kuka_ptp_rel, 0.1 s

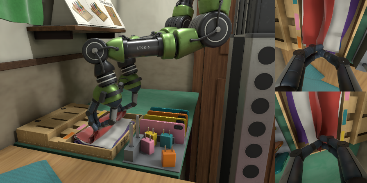R joints -47 14 68 18 -93 59, 402 120 75, 31 -7 -95, 93 -20 32, 0, tips 0 -6 141, 12 5 146, -12 7 145. L joints 13 -2 88 -9 -105 -26, 443 303 75, 31 -7 -95, -92 20 -32, 0, tips 0 -1 139, 12 -3 143, -12 -4 144. Torso joints 804. Base. Camera 251 914 350, 10 -96 -25, -99 -11 -1

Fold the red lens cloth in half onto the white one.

R: PTP_REL {A1 0.02, A2 0.43, A3 -1.37, A4 0.83, A5 0.31, A6 -0.30}
L: PTP_REL {A1 -0.05, A2 0.23, A3 -0.81, A4 -0.41, A5 -0.35, A6 0.03}
